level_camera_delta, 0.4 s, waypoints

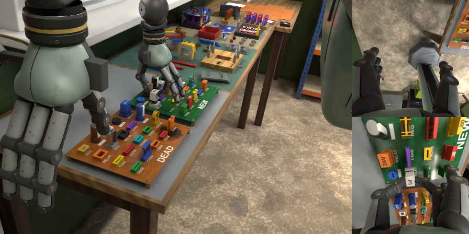R -27 423 862, 6 100 -2, 93 -7 -37, 13, tips 0 -16 144, 23 77 145, 0 14 145, -23 79 145. L -111 255 327, 0 100 0, 36 0 93, 126, tips 0 76 145, 23 -74 147, 0 -74 147, -23 -74 147. Base. Camera 471, 4 51 86, 100 -8 0

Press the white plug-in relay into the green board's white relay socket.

R500513500499501499487t500531482i500500500m500456468r500500500 L500500499 B500500500
